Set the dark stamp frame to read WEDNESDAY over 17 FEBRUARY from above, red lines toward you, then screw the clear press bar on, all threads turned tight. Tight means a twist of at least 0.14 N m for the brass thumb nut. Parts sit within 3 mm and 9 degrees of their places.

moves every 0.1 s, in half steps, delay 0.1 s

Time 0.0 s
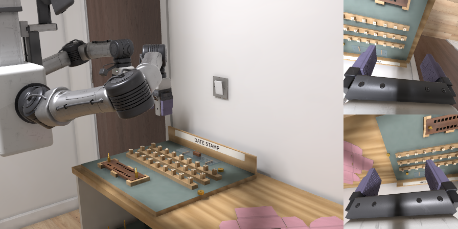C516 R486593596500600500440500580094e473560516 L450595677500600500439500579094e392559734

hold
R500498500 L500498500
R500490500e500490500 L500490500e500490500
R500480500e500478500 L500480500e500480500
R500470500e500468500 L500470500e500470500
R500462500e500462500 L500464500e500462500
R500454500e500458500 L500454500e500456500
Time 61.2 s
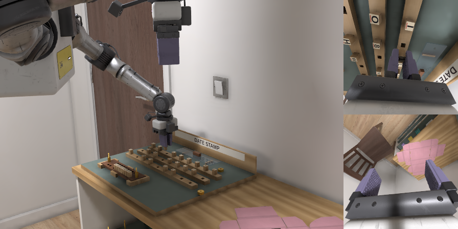C516 R498533468500600500495500600094e443500409 L488651682500600500580500560013e424556699

L408494455
L403500453
L403500453
L404500454
L404502454
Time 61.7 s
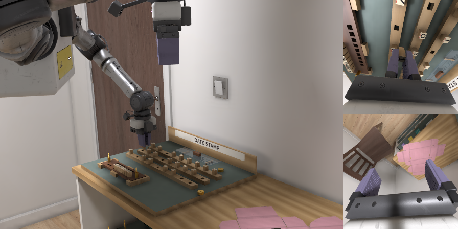C516 R498533468500600500495500600094e443500409 L465647671500600500580500560013e414546704

L403502453
L407504454
L411506455
L428516464
L452528477
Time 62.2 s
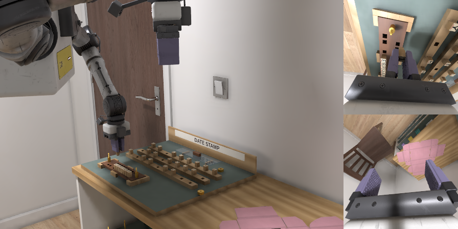C516 R498533468500600500495500600094e443500409 L440648659500600500580500560013e408542705

L475530488
L490518496
L496508499
hold
hold
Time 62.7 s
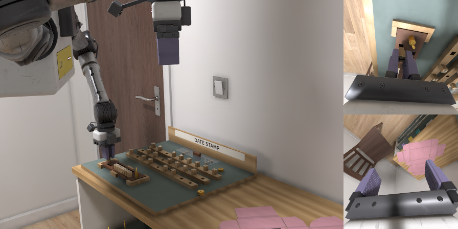C516 R498533468500600500495500600094e443500409 L432653655500600500580500560013e406547704

hold
L501504501
L501510501
L501512499
L500510497
L500510500
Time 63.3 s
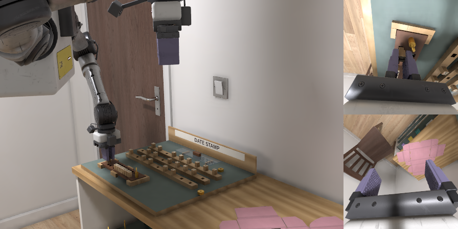C516 R498533468500600500495500600094e443500409 L432655655500600500580500560013e406548703

L500514500
L500516500
L500514500
L500508500
hold
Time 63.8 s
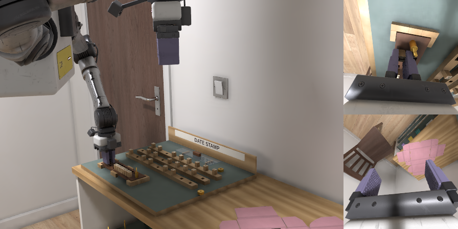C516 R498533468500600500495500600094e443500409 L432659655500600500580500560013e406551702

hold
L500502500500500500511
hold
hold
hold
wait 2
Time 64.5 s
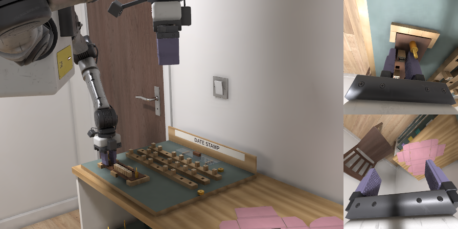C516 R498533468500600500495500600094e443500409 L432659655500600500580500560024e406552702

L500486500
L500466500
L520454503
L548454506
L578466505
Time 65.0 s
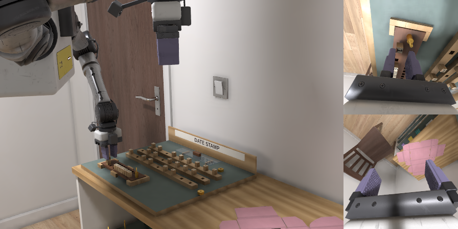C516 R498533468500600500495500600094e443500409 L435652655500600500580500560024e406547703

L596484506e533512496
L606496508
L612500511
L609500511
L607500509
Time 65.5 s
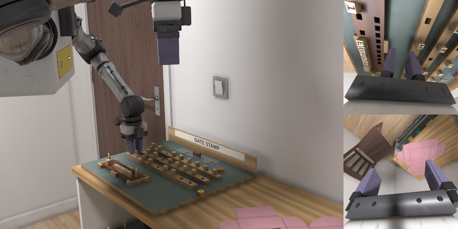C516 R498533468500600500495500600094e443500409 L462649658500600500580500560024e415551702

L607500509
L609500508
L610500509
L609502511
L598512508
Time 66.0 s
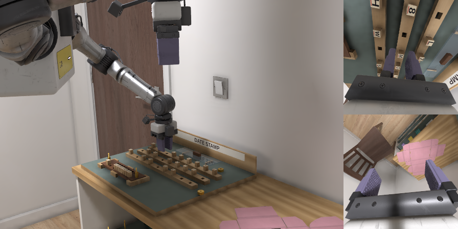C516 R498533468500600500495500600094e443500409 L491649660500600500580500560024e428561696

L582530506
L555544505
L524548502
L503538503
L497522500
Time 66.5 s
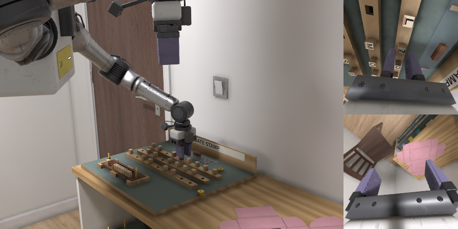C516 R498533468500600500495500600094e443500409 L507658661500600500580501560024e440571686

L500508500
hold
hold
hold
L499500501500500500476
hold
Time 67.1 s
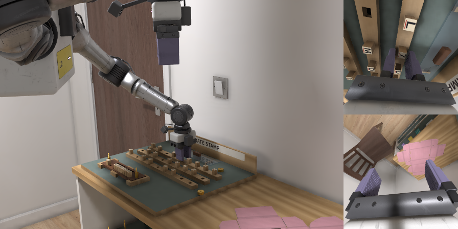C516 R498533468500600500495500600094e443500409 L507660661500600500580500560024e440573685

L500500500
hold
hold
hold
L500496500
L500480500
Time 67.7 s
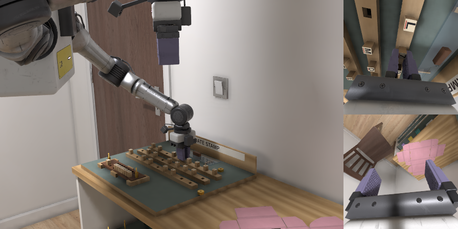C516 R498533468500600500495500600094e443500409 L507660661500600500580500560013e440573685

L497462500
L486448500
L466446497
L438462491
L414484487
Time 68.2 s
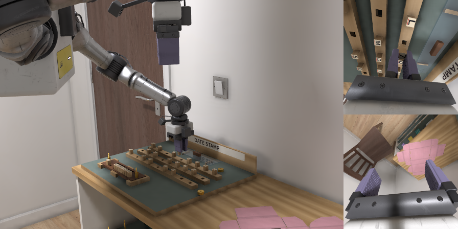C516 R498533468500600500495500600094e443500409 L503650661500600500580500560013e436567690

L401498485
L398500485
L398500485
L398500485
L400502484
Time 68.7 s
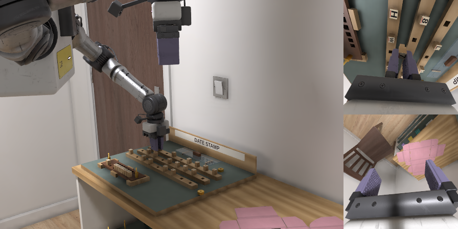C516 R498533468500600500495500600094e443500409 L478647657500600500580500560013e422558698

L401502485
L398500485
L400502486
L405506487
L414510487
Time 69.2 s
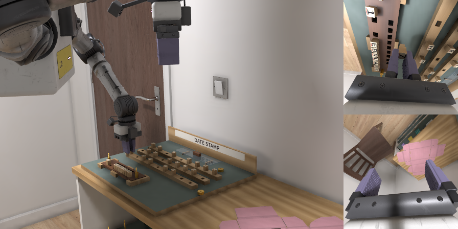C516 R498533468500600500495500600094e443500409 L451648653500600500580500560013e411550703

L436522487
L463530488e497518494
L483526491
L496512499
L500504500
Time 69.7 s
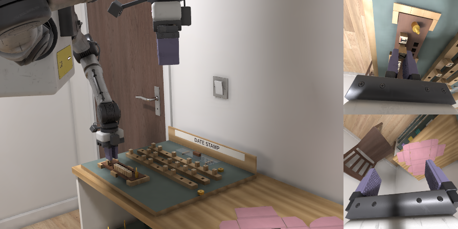C516 R498533468500600500495500600094e443500409 L436653650500600500580500560013e408551702

hold
L500500500
hold
L500500500
L500506500
L500510500
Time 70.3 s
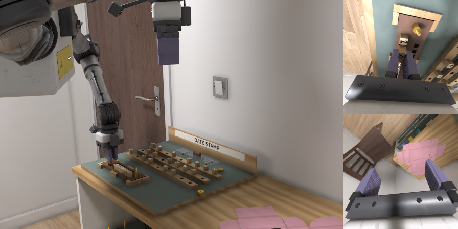C516 R498533468500600500495500600094e443500409 L436654650500600500580500560013e408551702

L500510500
L500510500
L500512500
L500514500
L500516500
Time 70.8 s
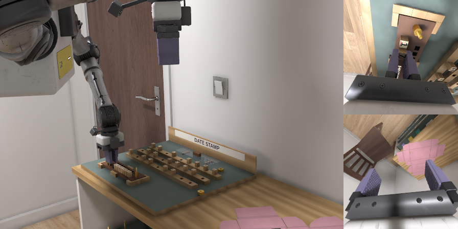C516 R498533468500600500495500600094e443500409 L436656650500600500580500560013e408553701

L500514500
L500508500
hold
hold
L500502500501500501511
hold
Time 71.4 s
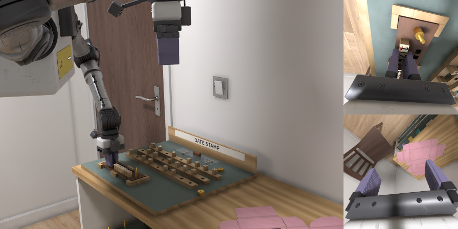C516 R498533468500600500495500600094e443500409 L436659650500600500580500560013e408555701

L500502500500500500500
hold
hold
hold
L501486499
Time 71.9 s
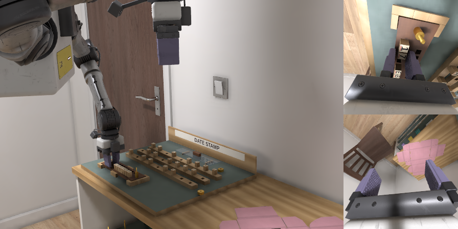C516 R498533468500600500495500600094e443500409 L436659650499600501580500560024e408555701

L504466499
L523454495501500501500
L552458488507500504500
L581470477510500507500
L599486470511500509500
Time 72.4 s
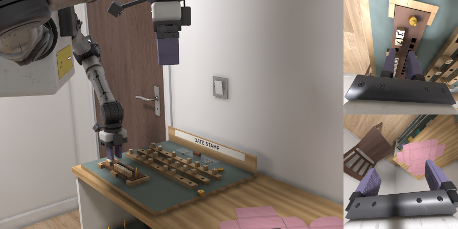C516 R498533468500600500495500600094e443500409 L441651649498600503580500560024e410553702

L608498470511500509500
L609500468511500509500
L608500470511500509500
L608500470511500509500
L608500470513500510500e588544441
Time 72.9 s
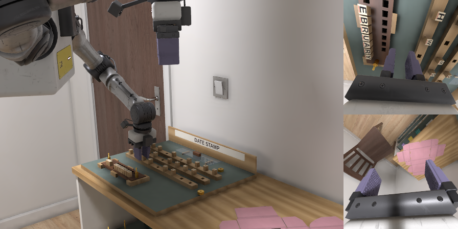C516 R498533468500600500495500600094e443500409 L469650641490599513580500560024e426570692

L608498470514500509500
L611498470513500507500
L608500470511500509500
L601504471511500509500
L592512474510500504500
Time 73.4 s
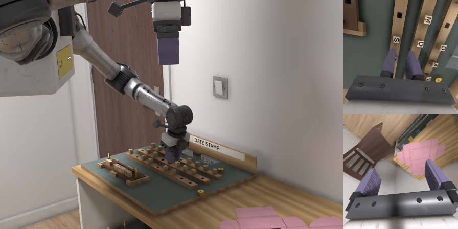C516 R498533468500600500495500600094e443500409 L498649633481595524580501560024e450580674

L565524481507500501500
L531536492
L507536499
L500524500
hold
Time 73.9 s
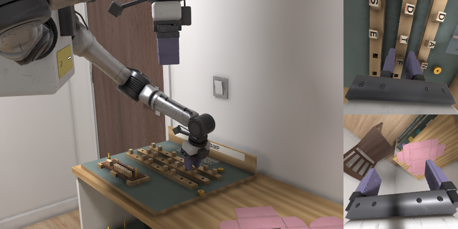C516 R498533468500600500495500600094e443500409 L513656629478593529580500560024e461583660

L501502501
hold
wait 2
L500500500500500500476
hold
hold
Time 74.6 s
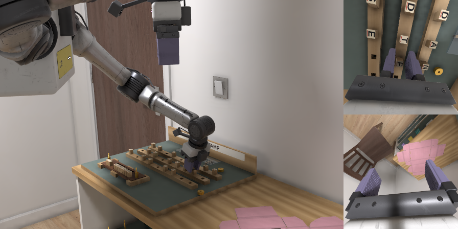C516 R498533468500600500495500600094e443500409 L513657629479593529580500560024e461583659

hold
hold
hold
L500488500
L500466500
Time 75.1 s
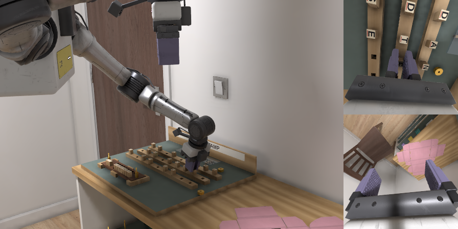C516 R498533468500600500495500600094e443500409 L513657629479593529580500560013e461583659

L487448504
L466442511
L436456521
L411480529500500503500
L395496533
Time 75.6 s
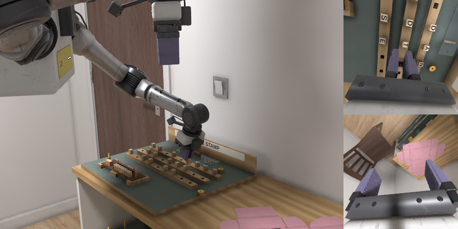C516 R498533468500600500495500600094e443500409 L506645631479594529580499560013e456580669

L389502536e430480563
L391502534e432474562
L391500534
L391500534
L391500534
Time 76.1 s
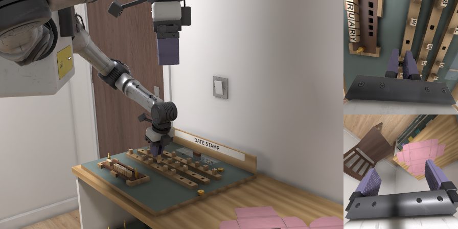C516 R498533468500600500495500600094e443500409 L477645640479593529580500560013e437574685

L392502533
L394502535
L395504533
L399506532
L421516519
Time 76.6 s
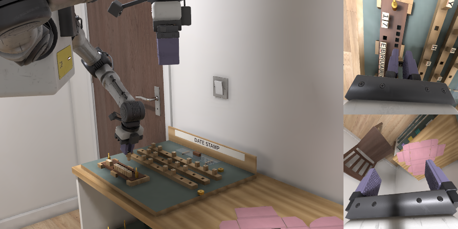C516 R498533468500600500495500600094e443500409 L449645649479593529580500560013e420563696

L453528498
L480530486
L493520487
hold
hold
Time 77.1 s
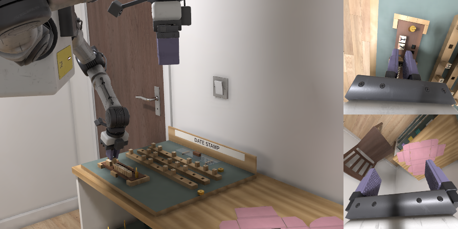C516 R498533468500600500495500600094e443500409 L436651650478593529580500560013e415563697

hold
L501506499
L503510500
L500512500
L500510500
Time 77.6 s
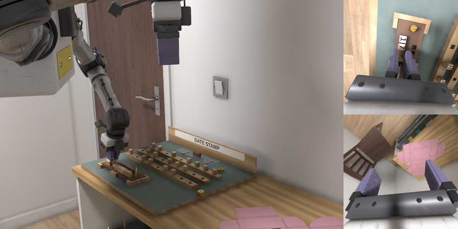C516 R498533468500600500495500600094e443500409 L437652650478593529580500560013e415564697

L500512500
L500514500
L500514500
L500514500
hold
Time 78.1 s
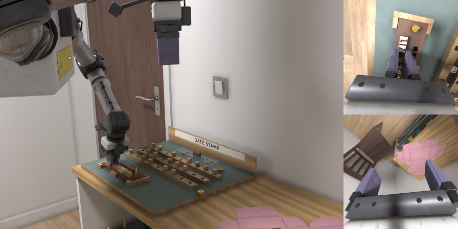C516 R498533468500600500495500600094e443500409 L437656650478593529580500560013e415566696

hold
hold
L500502500500500500511
hold
hold
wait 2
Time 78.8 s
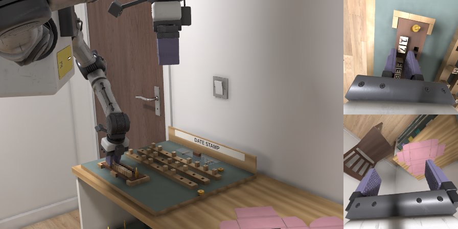C516 R498533468500600500495500600094e443500409 L437657650478593529580500560024e415566695

hold
L500490500
L501472501
L506458514497500497500
L512456535492500494500
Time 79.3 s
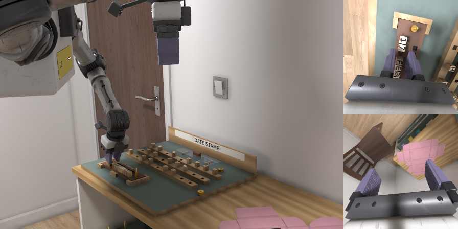C516 R498533468500600500495500600094e443500409 L437653650478593528580500560024e415565696

L518466561487500490500
L523484581483500489500
L528496591482500487500
L530500594480500486500
L529502592480500486500
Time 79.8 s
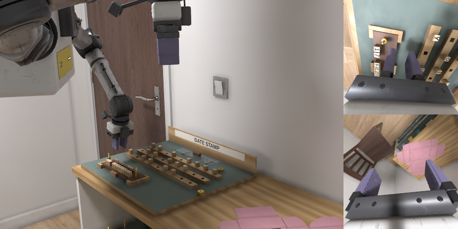C516 R498533468500600500495500600094e443500409 L443647669488598515580501560024e411545704

L529506592482500484500
L526522578485500487500
L519542557487500490500
L510552530492500494500
L503548511
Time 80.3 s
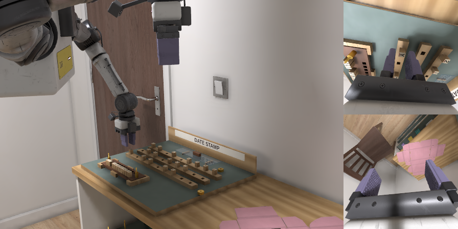C516 R498533468500600500495500600094e443500409 L449653689499600500580501560024e410537706

L500534503
L500518500
L501508501
hold
L500500500
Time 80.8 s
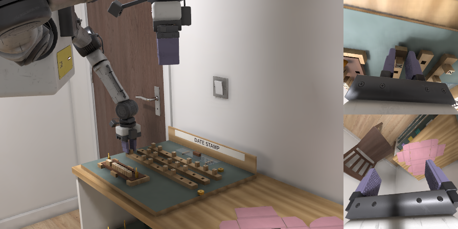C516 R498533468500600500495500600094e443500409 L449660690499600500580501560024e410544704

hold
hold
L499500499500500500476
hold
L500500500
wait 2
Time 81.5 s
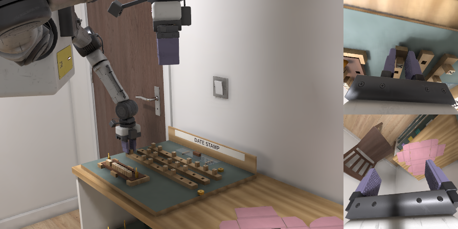C516 R498533468500600500495500600094e443500409 L449660690499600500580501560018e410544704

hold
L500488500
L500466500
L503448489
L509444466
